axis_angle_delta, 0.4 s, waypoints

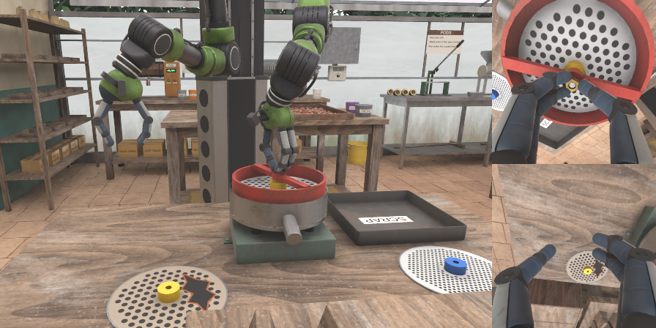R 196 -513 1032, 0 0 -100, 27 96 0, 50, tips 0 -34 146, 12 33 147, -12 33 147. L 401 -229 968, 9 0 -100, -100 -2 -9, 7, tips 0 13 145, 12 -12 146, -12 -11 146. Base. Camera 1016 -774 1189, -78 57 -26, 59 81 0

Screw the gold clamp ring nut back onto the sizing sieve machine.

right position: 0.0 0.1 0.1; rotation: 0.75 -0.27 0.60 0.1; gripper: 5.0; thumb: 0.0 0.0 0.0; index: 0.0 0.0 0.0; middle: 0.0 0.0 0.0
left position: 0.1 0.2 0.1; rotation: 0.01 0.00 -1.00 61.6; gripper: 0.0; thumb: 0.0 -1.0 -0.4; index: 0.0 0.5 -0.2; middle: 0.0 0.6 -0.2
base: 0.0 0.0 0.0
